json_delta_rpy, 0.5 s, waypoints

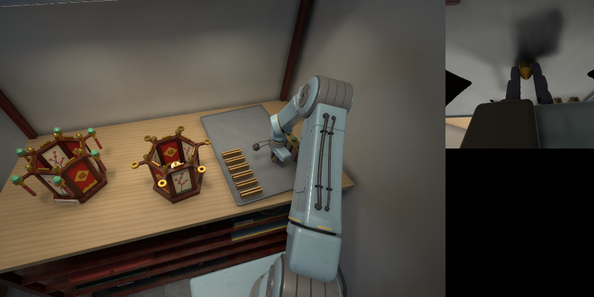R 582 -220 26, 0 0 -100, -98 -18 0, 19. Base. Camera 18 164 748, 67 -18 -72, -25 -97 0

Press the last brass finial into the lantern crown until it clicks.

{"arm": {"position": {"x": 1.7, "y": 29.0, "z": 60.4}, "rotation": {"roll": -0.2, "pitch": 0.0, "yaw": 0.0}, "grip": 0.00}, "base": {"forward": 0.0, "left": 0.6, "turn_left": 0.0}}
